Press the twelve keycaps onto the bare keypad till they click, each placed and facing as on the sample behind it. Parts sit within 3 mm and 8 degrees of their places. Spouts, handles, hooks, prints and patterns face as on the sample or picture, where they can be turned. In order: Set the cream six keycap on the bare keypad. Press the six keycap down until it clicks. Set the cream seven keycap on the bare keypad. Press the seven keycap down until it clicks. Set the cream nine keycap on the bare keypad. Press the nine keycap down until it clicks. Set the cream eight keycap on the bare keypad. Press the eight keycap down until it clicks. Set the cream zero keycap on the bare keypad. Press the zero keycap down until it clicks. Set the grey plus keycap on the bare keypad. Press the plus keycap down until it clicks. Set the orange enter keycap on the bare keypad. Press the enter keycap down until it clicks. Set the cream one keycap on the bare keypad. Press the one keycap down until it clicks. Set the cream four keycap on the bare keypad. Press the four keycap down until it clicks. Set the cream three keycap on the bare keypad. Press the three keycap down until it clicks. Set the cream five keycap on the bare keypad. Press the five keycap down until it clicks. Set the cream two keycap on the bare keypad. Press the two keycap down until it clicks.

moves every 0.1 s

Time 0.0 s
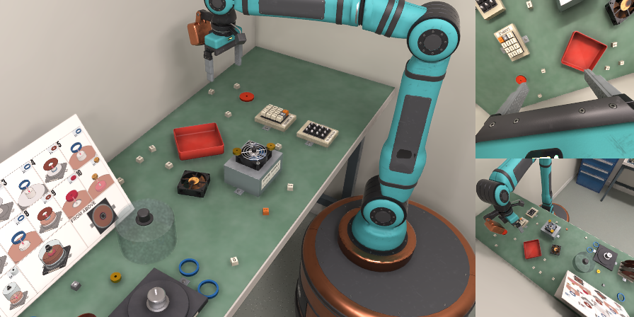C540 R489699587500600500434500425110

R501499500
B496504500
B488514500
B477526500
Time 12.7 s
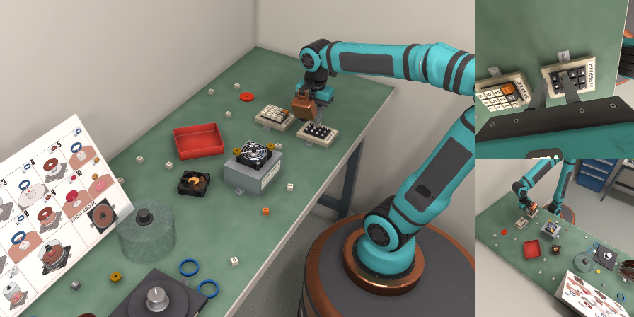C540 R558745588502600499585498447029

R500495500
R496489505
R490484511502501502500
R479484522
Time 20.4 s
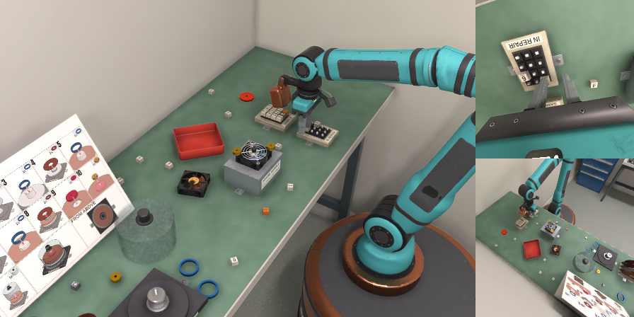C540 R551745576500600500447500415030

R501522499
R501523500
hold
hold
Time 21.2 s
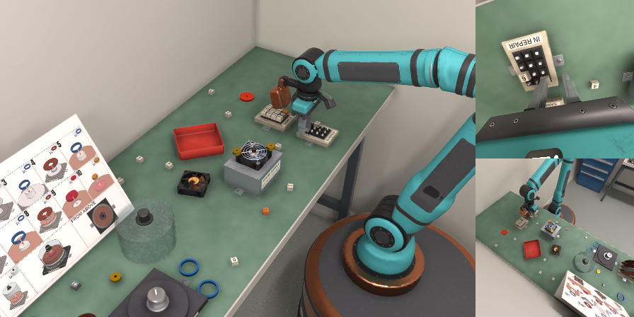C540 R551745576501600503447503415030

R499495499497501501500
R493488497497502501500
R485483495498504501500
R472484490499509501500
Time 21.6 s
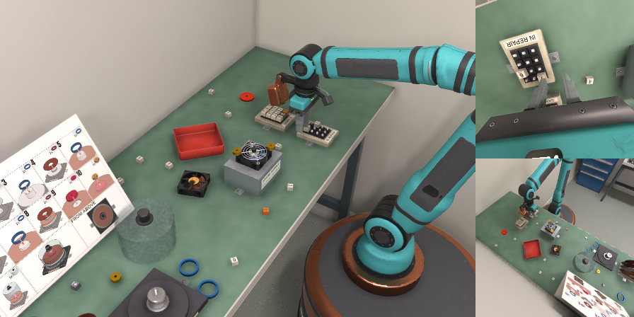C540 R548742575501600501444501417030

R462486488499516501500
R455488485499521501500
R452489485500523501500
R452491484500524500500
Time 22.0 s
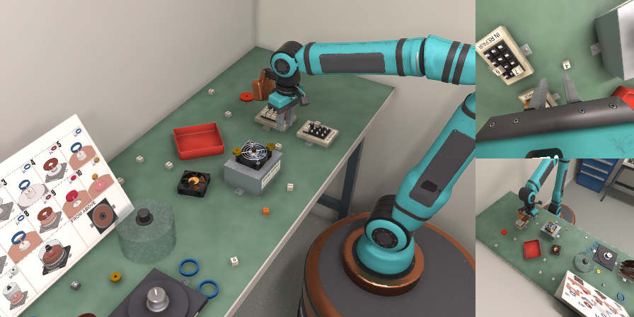C540 R533738570500600501426500433030

R451493484500524500500
R451494484499524500500
R451494484500524501500
R452494484500524501500
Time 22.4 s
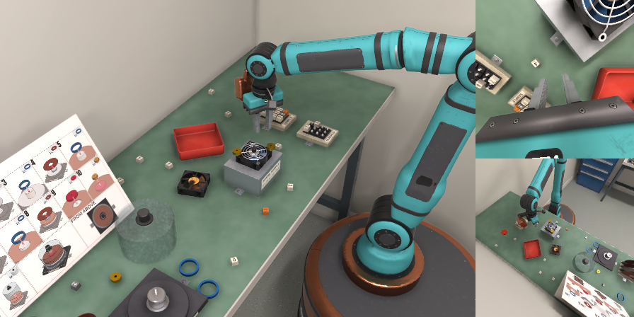C540 R515736565500600500410501457030

R452495484500524501500
R452497484499524501500
R451498484499524501500
R451498484500524501500
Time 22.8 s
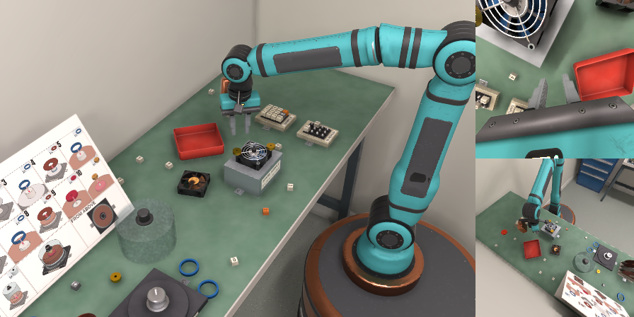C540 R498735559500600500401500485030

R451499484500524500500
R452500484500524500500
R452501485499524500500
R452502485500524501500
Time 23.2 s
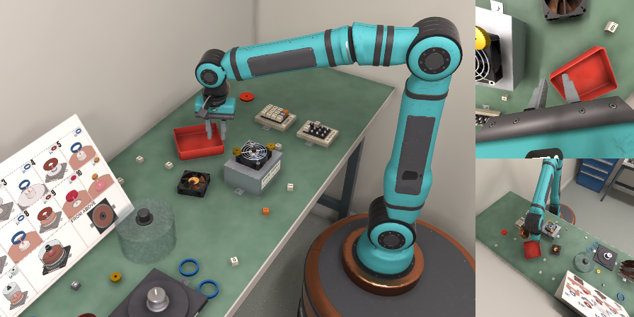C540 R481735553500600500401500514030

R452503485500524501500
R452506484500524501500
R452508484499524500500
R453512485499524500500
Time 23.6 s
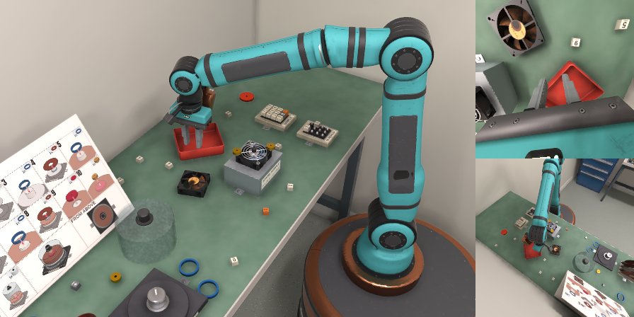C540 R464738548500600500410500543030

R454515486500523500500
R459521487500520501500
R465526489500515501500
R477527492500509501500
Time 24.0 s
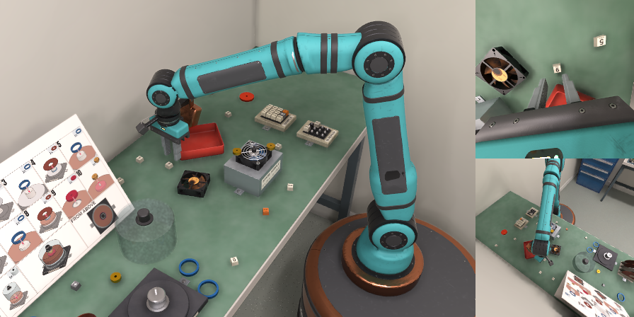C540 R449746543500600500422500562030

R488524496
R497518499
R500512500
R501506500
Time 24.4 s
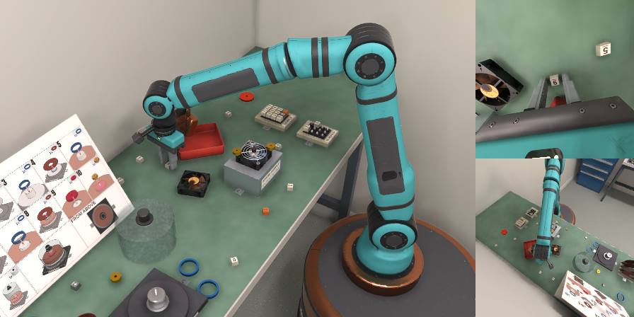C540 R447753542500600500423500564030

hold
R501499500
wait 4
R502498501
hold
hold
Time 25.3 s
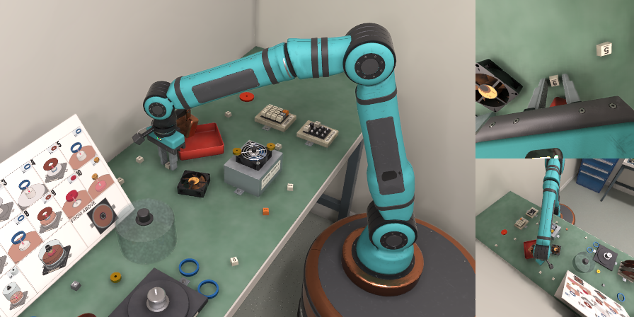C540 R448753543500600500423500564030

hold
R501498500500500500481
hold
hold
hold
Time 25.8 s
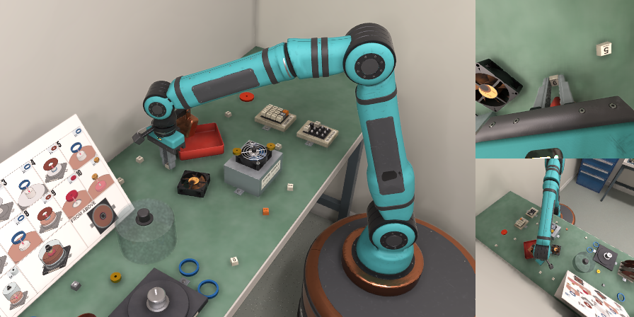C540 R447753543500600500423500564016

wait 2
R502490500
R505480501500498500500
R514468505500493500500
R524463509500487500500
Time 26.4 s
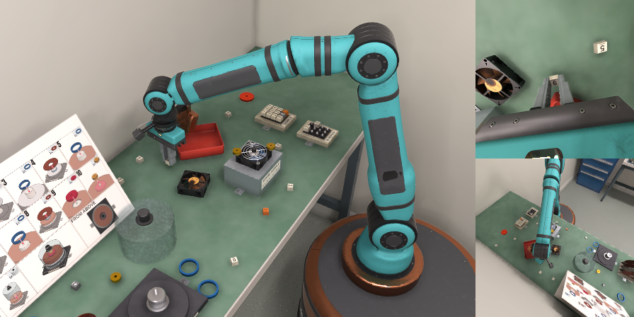C540 R449748543500600500421500562016

R535464514500482500500
R542469516500479500500
R547477518500477500500
R550481519500477500500
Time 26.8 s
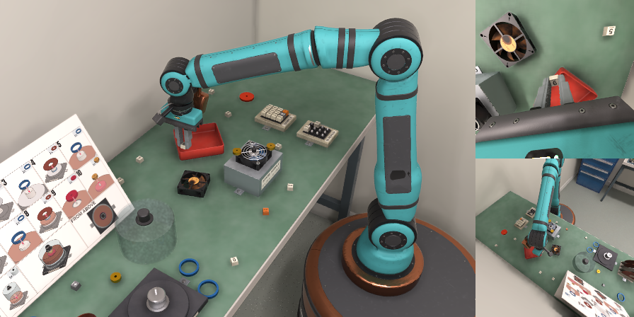C540 R462737548500600500409500541016

R552486520500477500500
R552488520500477500500
R552491520500477500500
R552492520501477500500
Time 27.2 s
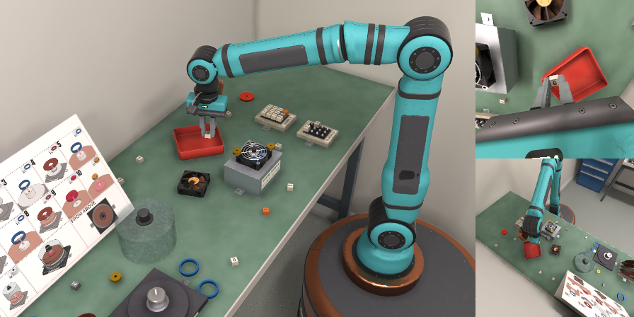C540 R479733556499600500401499514016

R553494520501477500500
R553495521501477500500
R553497521500477499500
R553498520500477499500
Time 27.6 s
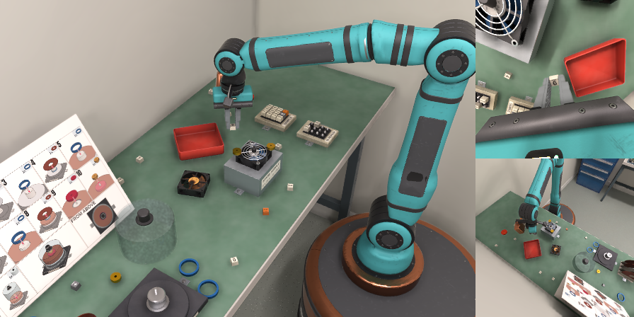C540 R497731563499600500401499486016

R553500520500477500500
R552500520501477500500
R552502520501477500500
R552502520501477500500
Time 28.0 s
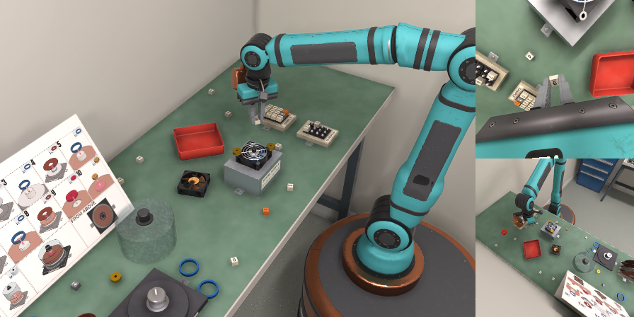C540 R515732570499600500409499459016

R552503520500477500500
R552504520500477500500
R552506520501477499500
R552507520501477499500
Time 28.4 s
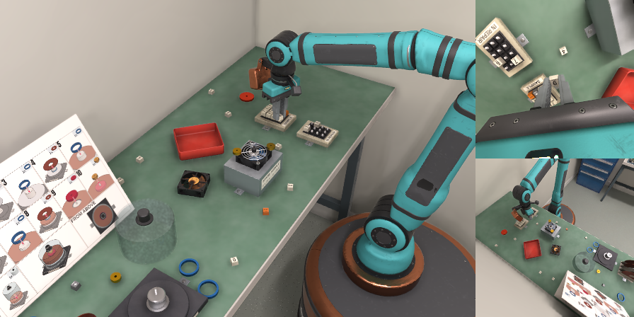C540 R533734578499600499424499436016

R553508520501477499500
R553510521501479500500
R548512519501484500500
R541514516501489500500
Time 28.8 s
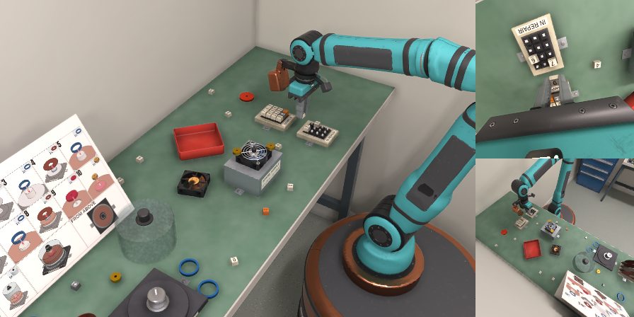C540 R551737585499600500442499418016

R528515511
R518516506500497499500
R508515503
R503513501
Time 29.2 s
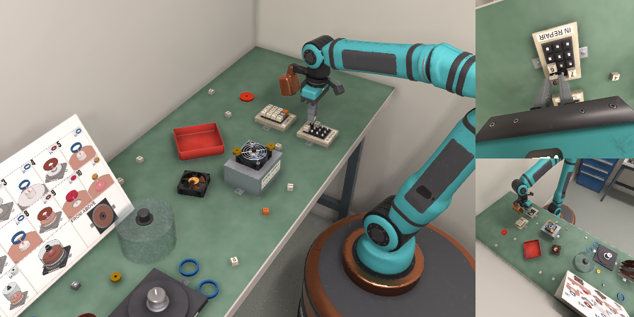C540 R559743588499600500447499415016

R501510500
R500506499
R500503499
hold
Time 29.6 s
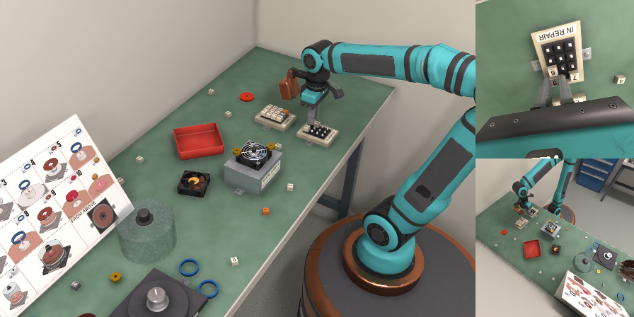C540 R559746589500600500447500415016

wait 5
R501500499
hold
hold
R500499499500500500514
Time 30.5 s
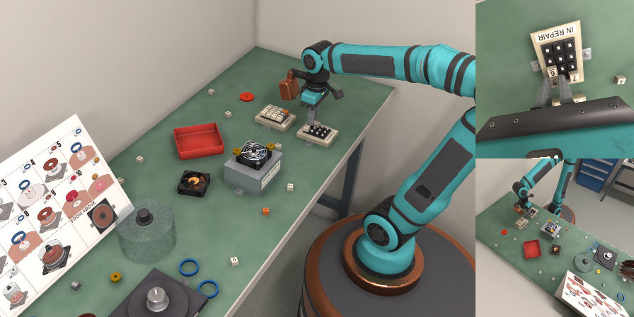C540 R559746588500600500447499415017

hold
hold
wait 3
R501494499
R502491500
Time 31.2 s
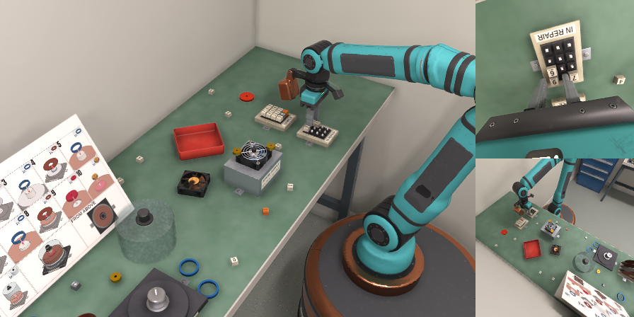C540 R558746588500600499447499415030

R507490507
R511495513
R510502513
R506508507
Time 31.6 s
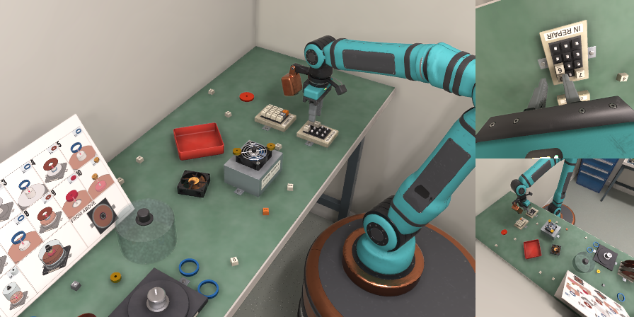C540 R561744592499600499447499415030

R502516501
R501522499
R501523499501500499500
hold
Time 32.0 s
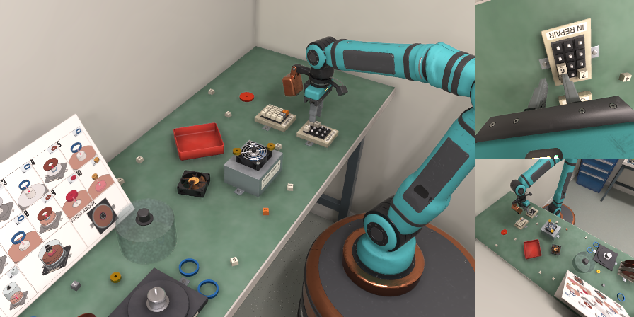C540 R561745592498600499447498415030

hold
hold
R501508500
R500495500
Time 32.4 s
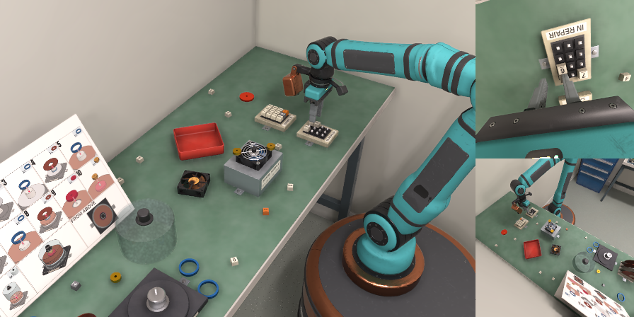C540 R561745592498600498447497415030

R495488501
R487483503502501498500
R473484506501502499500
R459486510501503500500
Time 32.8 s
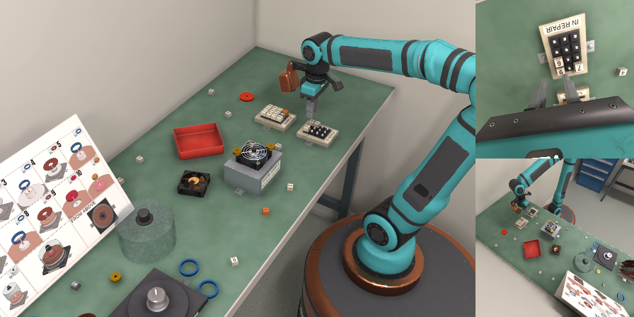C540 R557741593500600500446500416030

R447489513500504500500
R441491514500504500500
R439494514500505500500
R439496514500505501500
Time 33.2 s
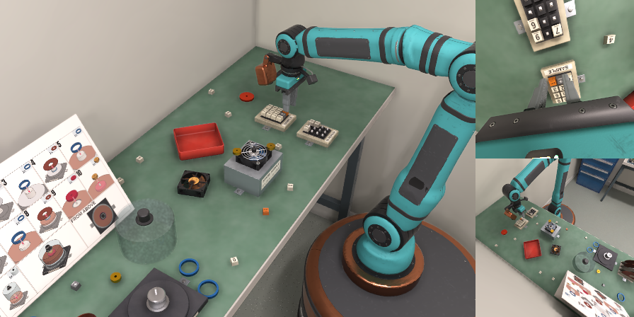C540 R538738598501600500442500419030

R439499514500505501500
R439501514500504501500
R438504514500504501500
R439506514500505501500
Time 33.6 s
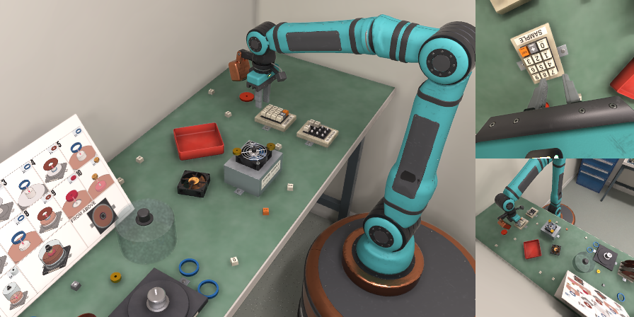C540 R516738603500600500437500422030

R441511514500505501500
R444516514500505500500
R453521511
R465523508500502501500
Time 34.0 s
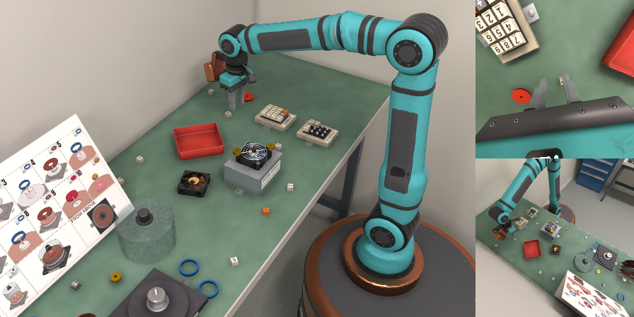C540 R496744607501600500433500426030

R480522504500501501500
R491519502
R497515501
R500511500
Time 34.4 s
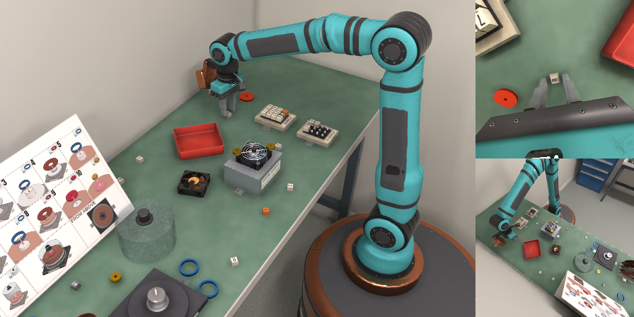C540 R490751608500600500432500426030

R501506500
hold
hold
hold
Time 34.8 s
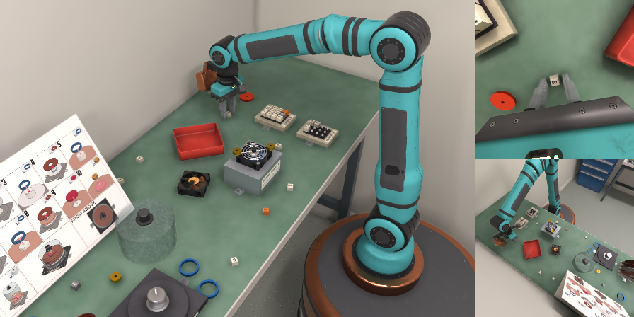C540 R490753608500600500432500426030

R500499499500500500481
hold
hold
R501499500
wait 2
